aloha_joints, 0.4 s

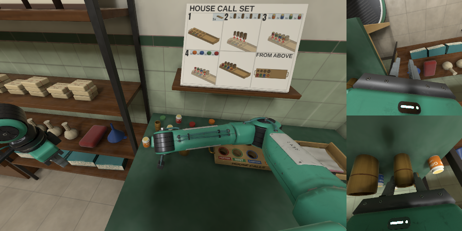R joints 70 23 -90 115 30 -95 96, 567 -31 887, 64 -6 -76, 10 99 1, 48. L joints 111 76 -107 132 90 -84 19, 439 340 999, 13 -1 -99, 59 81 7, 24. Torso joints 614. Base. Head -8 40. Camera 139 -10 1415, 76 -11 -64, -14 -99 0
[1.934, 1.327, -1.863, 2.303, 1.571, -1.472, 0.337, 0.22, 1.229, 0.410, -1.566, 2.016, 0.529, -1.659, 1.669, 0.44, 0.614, 0.000, 0.000, 0.000, -0.139, 0.698]

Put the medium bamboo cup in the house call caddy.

[1.933, 1.328, -1.863, 2.304, 1.570, -1.471, 0.338, 0.22, 1.249, 0.407, -1.564, 2.043, 0.552, -1.687, 1.682, 0.41, 0.615, 0.000, 0.000, 0.000, -0.139, 0.697]
